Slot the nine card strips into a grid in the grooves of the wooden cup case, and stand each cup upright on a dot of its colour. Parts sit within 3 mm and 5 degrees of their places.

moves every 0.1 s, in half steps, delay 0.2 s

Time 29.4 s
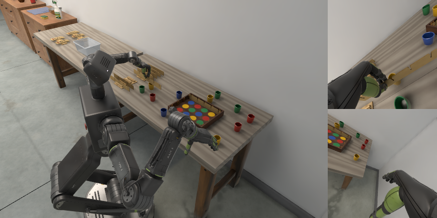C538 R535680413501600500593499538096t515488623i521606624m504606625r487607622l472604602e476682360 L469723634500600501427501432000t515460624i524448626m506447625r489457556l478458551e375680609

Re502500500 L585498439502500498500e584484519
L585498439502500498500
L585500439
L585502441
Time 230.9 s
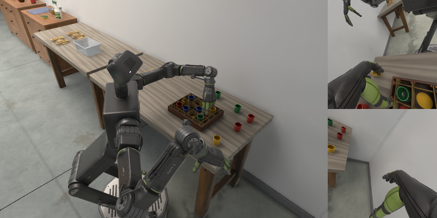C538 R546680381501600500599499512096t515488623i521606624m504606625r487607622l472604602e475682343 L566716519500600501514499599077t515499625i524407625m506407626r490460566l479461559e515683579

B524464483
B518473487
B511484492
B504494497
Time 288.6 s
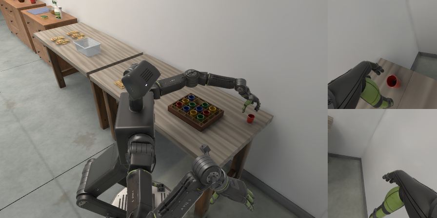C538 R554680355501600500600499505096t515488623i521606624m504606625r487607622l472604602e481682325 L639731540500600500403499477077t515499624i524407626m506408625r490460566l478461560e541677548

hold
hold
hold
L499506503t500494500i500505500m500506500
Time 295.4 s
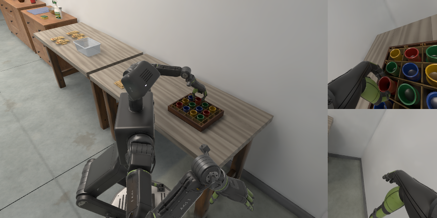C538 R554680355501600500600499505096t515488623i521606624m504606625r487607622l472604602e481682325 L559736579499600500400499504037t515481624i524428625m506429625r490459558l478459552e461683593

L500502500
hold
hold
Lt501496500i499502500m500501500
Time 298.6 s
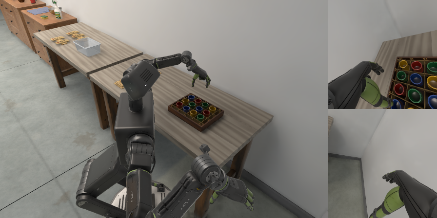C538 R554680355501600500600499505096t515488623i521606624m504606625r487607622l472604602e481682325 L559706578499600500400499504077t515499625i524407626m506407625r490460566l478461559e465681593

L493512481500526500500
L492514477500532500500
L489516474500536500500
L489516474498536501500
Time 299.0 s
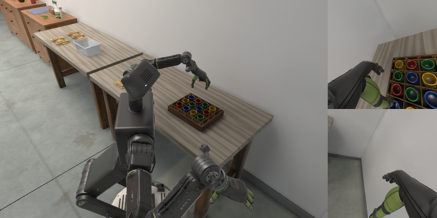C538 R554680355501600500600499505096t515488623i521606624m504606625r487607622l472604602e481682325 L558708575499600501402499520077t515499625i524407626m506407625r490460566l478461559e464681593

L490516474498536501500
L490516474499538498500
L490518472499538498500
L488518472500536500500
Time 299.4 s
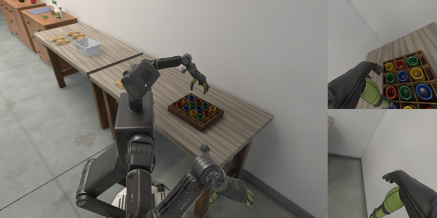C538 R554680355501600500600499505096t515488623i521606624m504606625r487607622l472604602e481682325 L555712569499600500411499547077t515499625i524407626m506407625r490460566l478461559e464681593

L489516474500536500500
L490516474498538501500
L490516474498538501500
L490516472500536500500
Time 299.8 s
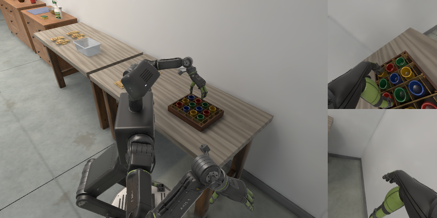C538 R554680355501600500600499505096t515488623i521606624m504606625r487607622l472604602e481682325 L553716563500600501428500569077t515499625i524407626m506407625r490460566l478461559e466681593

L488518472500536500500
L488518472500538500500
L490516474500538500500
L490516474500536500500
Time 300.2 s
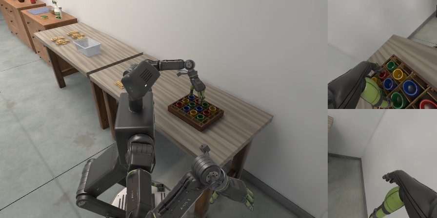C538 R554680355501600500600499505096t515488623i521606624m504606625r487607622l472604602e481682325 L550720557500600500451500587077t515499625i524407626m506407625r490460566l478461559e469680593

L490516474498536501500
L489516474498536501500
L489518474500536500500
L489516476500534500500
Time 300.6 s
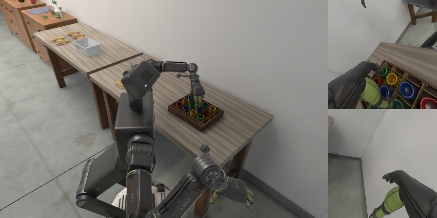C538 R554680355501600500600499505096t515488623i521606624m504606625r487607622l472604602e481682325 L548724551500600500477500597077t515499625i524407626m506407625r490460566l478461559e474680593

L492512479500528500500
L495508485500520500500
L497504491500512500500
L497502497500506500500
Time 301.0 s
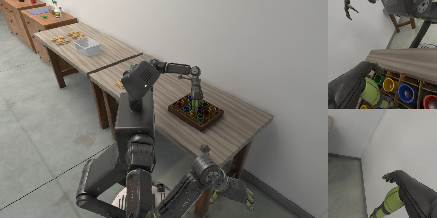C538 R554680355501600500600499505096t515488623i521606624m504606625r487607622l472604602e481682325 L546728546500600500500500600077t515499625i524407626m506407625r490460566l478461559e479680593

hold
hold
L500498500
hold
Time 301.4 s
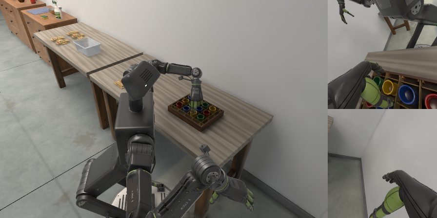C538 R554680355501600500600499505096t515488623i521606624m504606625r487607622l472604602e481682325 L545728546500600500504500600077t515499625i524407626m506407625r490460566l478461559e480680592

hold
hold
L500498500
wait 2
L501490502
L503478503
L509464512
Re502500499 L518454525e512484498
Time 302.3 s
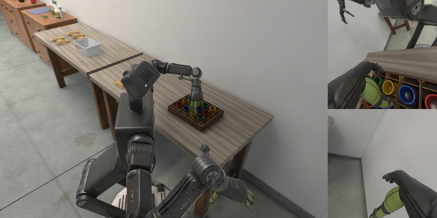C538 R554680355501600500600499505096t515488623i521606624m504606625r487607622l472604602e481682325 L546727546500600500504500600077t515499625i524407626m506407625r490460566l478461559e480680592

L531452544
L543454559
L547458566
L545456566
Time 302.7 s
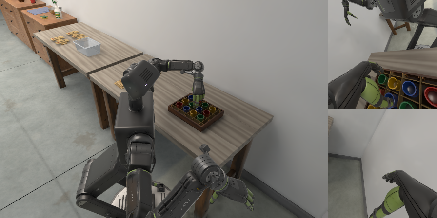C538 R554680355501600500600499505096t515488623i521606624m504606625r487607622l472604602e481682325 L551717553500600500504500600077t515499625i524407626m506407625r490460566l478461559e485677592

L540460558500500500500
L534468545
L522478532
L513486519e516484492
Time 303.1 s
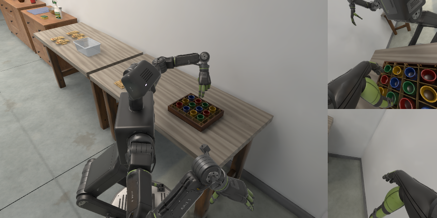C538 R554680355501600500600499505096t515488623i521606624m504606625r487607622l472604602e481682325 L561709566500600499504501600077t515499625i524407626m506407625r490460566l478461559e494674589

L505492509e507486495
Le504496499
hold
hold
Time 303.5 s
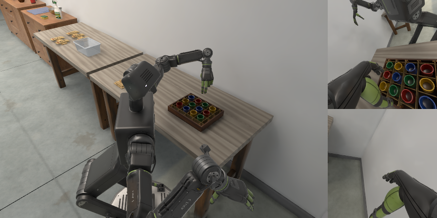C538 R554680355501600500600499505096t515488623i521606624m504606625r487607622l472604602e481682325 L563706570500600500504500600077t515499625i524407626m506407625r490460566l478461559e496672588

hold
hold
hold
hold
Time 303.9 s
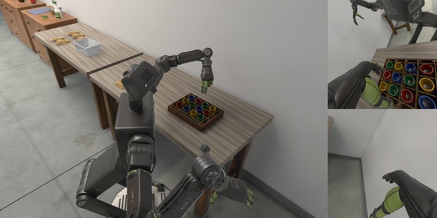C538 R554680355501600500600499505096t515488623i521606624m504606625r487607622l472604602e481682325 L563706570500600500504500600077t515499625i524407626m506407625r490460566l478461559e496672588

hold
hold
hold
hold
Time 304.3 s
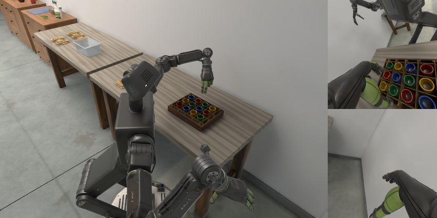C538 R554680355501600500600499505096t515488623i521606624m504606625r487607622l472604602e481682325 L563706570500600500504500600077t515499625i524407626m506407625r490460566l478461559e496672588

done
